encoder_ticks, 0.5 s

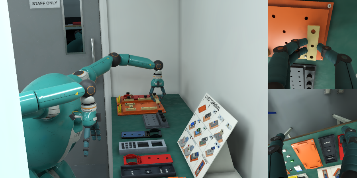R joints 121 120 -79 134 114 -93 -49, 326 -368 171, 0 1 -100, 0 100 1, 126, tips 0 -75 146, 12 74 147, -12 74 147. L joints 121 95 -116 62 -63 79 -1, 486 617 71, -4 -1 -100, 97 24 -4, 19, tips 0 18 145, 12 -17 147, -12 -18 146. Torso joints 384. Base. Camera 726 -1563 720, -17 95 -25, 98 17 -4
3429,3415,1154,3568,3342,991,1493,126,0,-75,146,12,74,147,-12,74,147,3426,3134,729,2752,1330,2942,2037,19,0,18,145,12,-17,147,-12,-18,146,384,0,0,2048

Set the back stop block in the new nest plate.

3429,3415,1154,3568,3342,991,1493,126,0,-75,146,12,74,147,-12,74,147,3400,3108,731,2726,1346,2924,2029,4,0,2,138,12,-4,142,-12,-5,141,384,0,0,2048
